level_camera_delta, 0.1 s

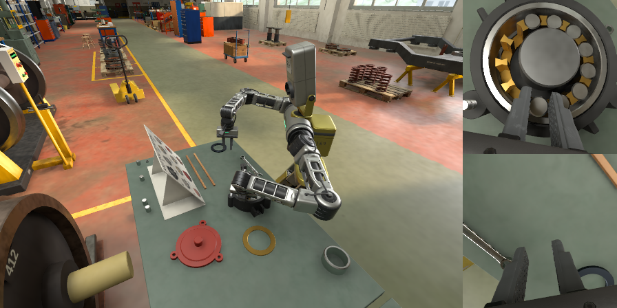R -18 650 989, 0 100 0, -100 0 8, 28. L 70 701 676, 15 86 49, 96 0 -29, 21. Base. Camera 774, 0 58 82, 100 0 0

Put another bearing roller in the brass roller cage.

L500500500500500500497 B500500500
